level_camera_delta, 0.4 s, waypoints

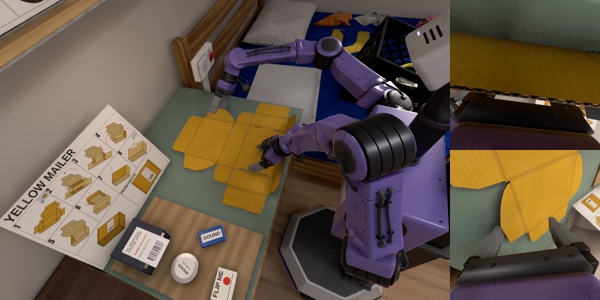R -98 699 748, -42 80 -42, -32 -56 -76, 94. L 48 731 501, -58 78 25, -40 0 -92, 90. Base. Camera 751, -8 80 60, 100 10 0

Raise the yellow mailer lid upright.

R499485507460502519500 L498515499499501497501 B500500500
